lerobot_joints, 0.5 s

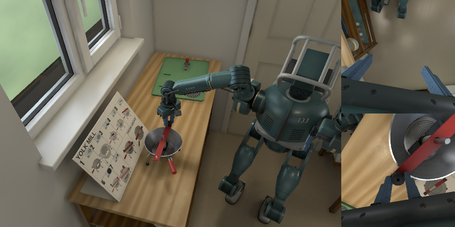R joints 141 -6 119 105 41 65 -149, 347 -475 148, 0 -1 -100, 97 -23 0, 28. L joints 160 22 -129 75 -30 106 -141, 386 157 401, 0 0 -100, 0 100 0, 110. Torso joints 260. Base. Camera 1069 30 1054, -60 -41 -69, -57 82 0
{"right_j1.pos": 140.7, "right_j2.pos": -6.5, "right_j3.pos": 119.3, "right_j4.pos": 104.8, "right_j5.pos": 40.7, "right_j6.pos": 64.6, "right_j7.pos": -149.5, "right_grip.pos": 26, "left_j1.pos": 160.4, "left_j2.pos": 21.7, "left_j3.pos": -128.6, "left_j4.pos": 75.4, "left_j5.pos": -30.0, "left_j6.pos": 106.2, "left_j7.pos": -140.6, "left_grip.pos": 100, "t1.pos": 260.3, "forward.pos": 0.0, "left.pos": 0.0, "turn_left.pos": 0.0}

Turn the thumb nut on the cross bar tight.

{"right_j1.pos": 138.1, "right_j2.pos": -8.1, "right_j3.pos": 116.7, "right_j4.pos": 104.8, "right_j5.pos": 43.9, "right_j6.pos": 66.6, "right_j7.pos": -137.5, "right_grip.pos": 0, "left_j1.pos": 160.3, "left_j2.pos": 21.7, "left_j3.pos": -128.7, "left_j4.pos": 75.3, "left_j5.pos": -30.0, "left_j6.pos": 106.2, "left_j7.pos": -140.6, "left_grip.pos": 100, "t1.pos": 260.3, "forward.pos": 0.0, "left.pos": 0.0, "turn_left.pos": 0.0}
